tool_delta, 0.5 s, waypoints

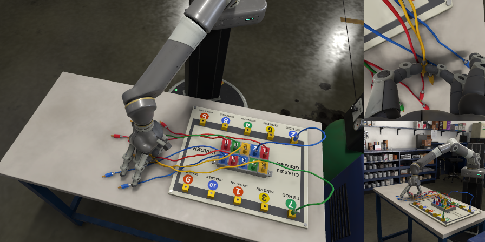R -110 892 447, 5 99 -15, -66 -8 -74, 5, tips 0 -17 158, 30 111 168, 0 12 160, -30 110 168. Base. Camera 919, 0 83 56, 100 0 0

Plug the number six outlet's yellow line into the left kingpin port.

R502501487500500500495t500506497i500486507m500490495r500485508 B500500500
